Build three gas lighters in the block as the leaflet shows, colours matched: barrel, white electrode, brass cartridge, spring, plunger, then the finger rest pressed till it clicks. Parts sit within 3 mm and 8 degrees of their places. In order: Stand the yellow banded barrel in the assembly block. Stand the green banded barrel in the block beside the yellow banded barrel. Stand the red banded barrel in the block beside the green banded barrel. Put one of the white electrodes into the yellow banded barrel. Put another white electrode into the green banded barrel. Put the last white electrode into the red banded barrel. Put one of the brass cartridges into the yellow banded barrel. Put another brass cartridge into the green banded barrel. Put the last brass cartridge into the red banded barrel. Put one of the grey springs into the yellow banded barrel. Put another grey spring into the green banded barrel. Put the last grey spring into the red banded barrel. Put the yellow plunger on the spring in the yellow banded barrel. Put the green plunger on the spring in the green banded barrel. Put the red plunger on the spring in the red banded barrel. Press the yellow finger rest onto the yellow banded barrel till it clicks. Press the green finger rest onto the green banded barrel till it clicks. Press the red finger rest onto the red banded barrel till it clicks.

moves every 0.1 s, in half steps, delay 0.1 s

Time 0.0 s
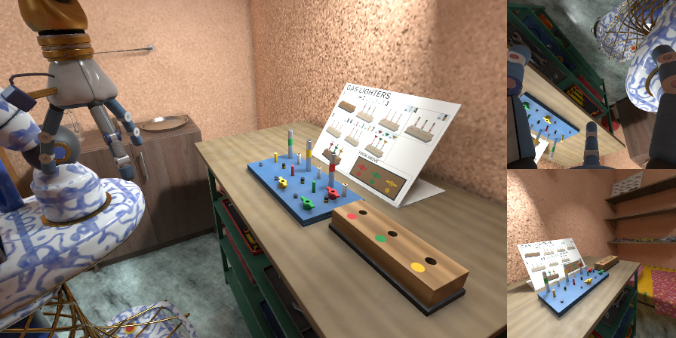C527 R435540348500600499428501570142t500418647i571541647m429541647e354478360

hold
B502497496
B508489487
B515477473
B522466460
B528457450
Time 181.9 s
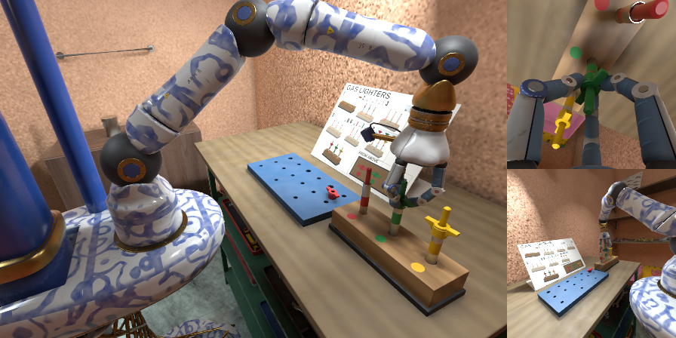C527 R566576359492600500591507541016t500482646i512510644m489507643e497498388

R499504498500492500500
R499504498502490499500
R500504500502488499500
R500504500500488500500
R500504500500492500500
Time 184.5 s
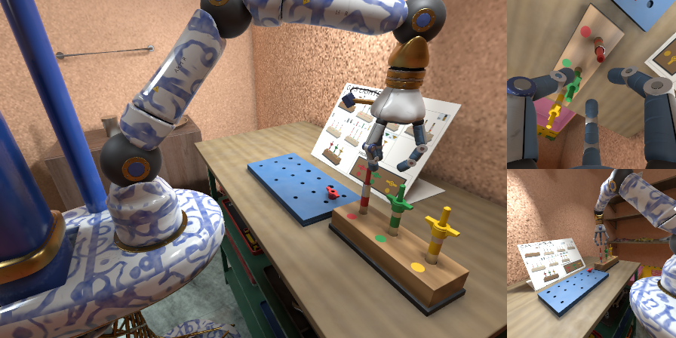C527 R560562375495600500589504546046t500469646i526515646m474516647e486489393

R464510602499518496500e450484547
R466514601499518496500e454488542
R467518596501516497500e459492536
R471526583501512497500e469498532
R478542565502508499500
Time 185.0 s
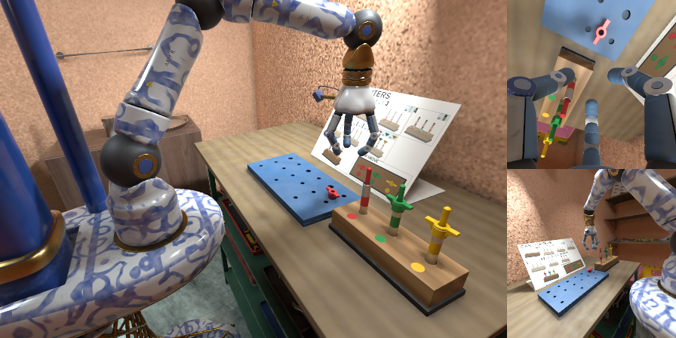C527 R550566404500600500595500531046t500469646i526515646m474516647e471485406

R485556546
R493568522
R497574507
R500576500
R500574500
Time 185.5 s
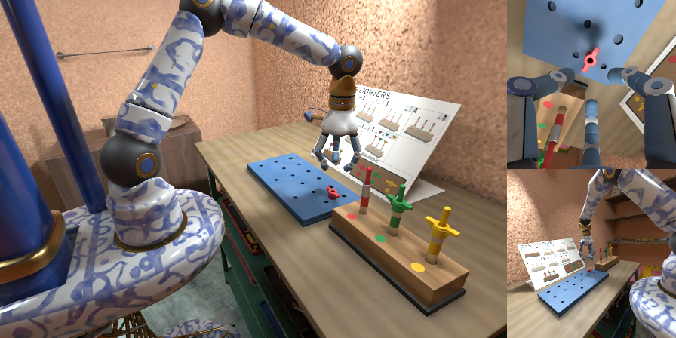C527 R548582410500600500596500529046t500469646i526515646m474516647e473488411

R500562500
R500546500e512518514
R499522498
R499508498
hold
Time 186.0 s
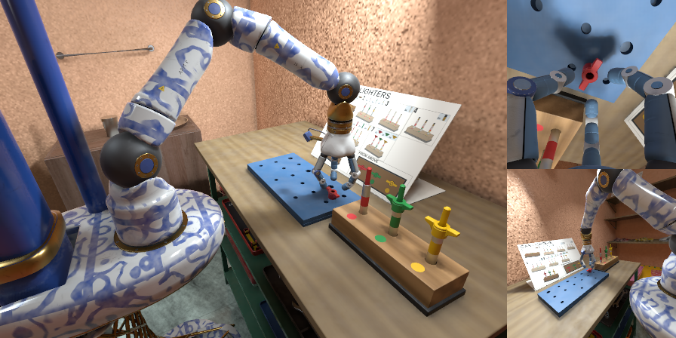C527 R548594410500600500596500529046t500469646i526515646m474516647e477493414

hold
R500512500t500502500i499499500m502498500
R499528498i498499500m503498499
R501532497t500506498i492495497m509495497
R502528499t500503500i497498500m503498500
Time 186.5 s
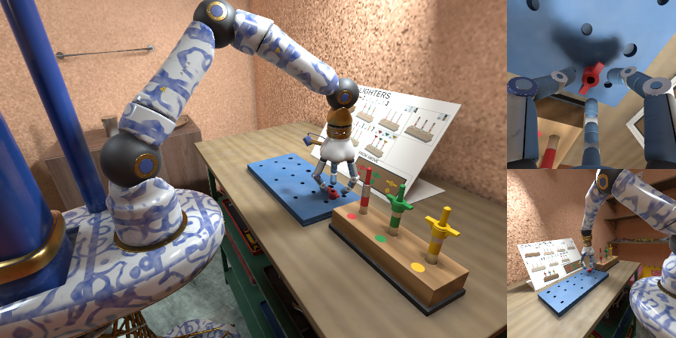C527 R548598410500600500596500529042t500471646i525515646m475514646e478494414

R500518500t500508501i494497501m506496501
Rt500509502i493496502m507496502
R500502500t500511501i491495501m509495501
Rt500503499i496498499m504498499
Rt500507496i491494495m509494495
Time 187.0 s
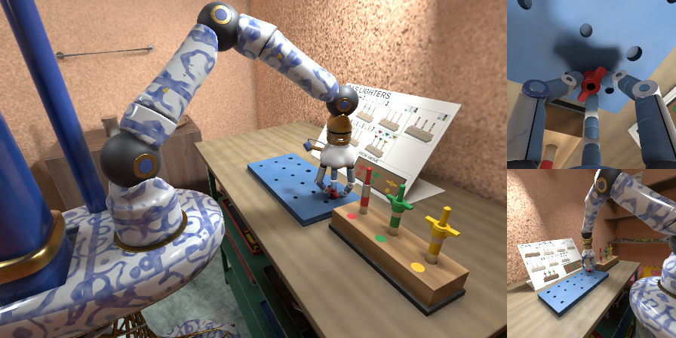C527 R548602410500600501596500529022t500481648i516510647m484510648e480496415

R500500500t500512493i486490491m514491490
R500496500t500514493i486490491m514490491
R500490500t500515493i486489491m513491492
R500484500i487489492m512491493
R500480500
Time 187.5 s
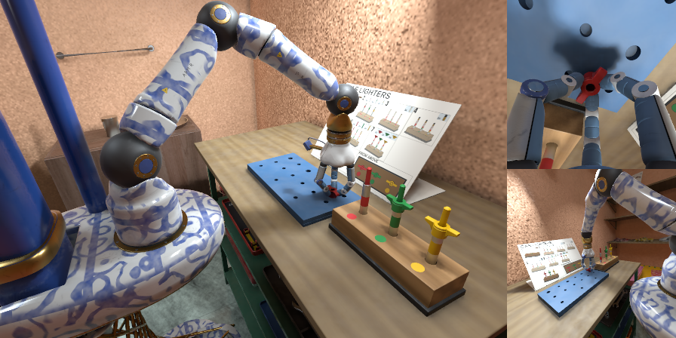C527 R548600410500600500596500529017t500481646i514509645m488508645e479495415

R500478500
R500480500
R500488500
Ri488488492m511490493
hold
